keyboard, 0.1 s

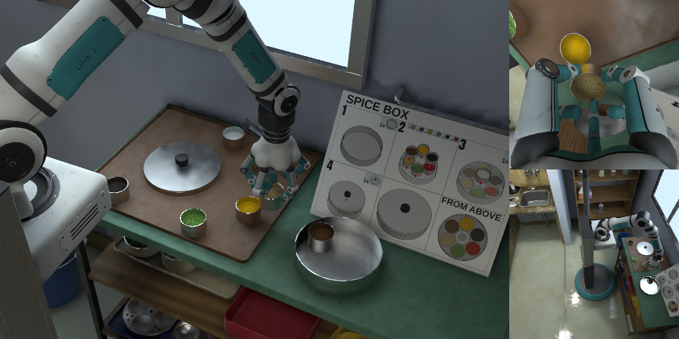R 47 991 1093, 0 100 0, 97 0 -24, 51, tips 0 -43 147, 29 -10 146, 16 22 108, -18 24 147, -26 -8 108. Base. Camera 1101, 0 65 76, 100 0 0

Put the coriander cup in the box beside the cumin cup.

> d10 s16 e7 x15
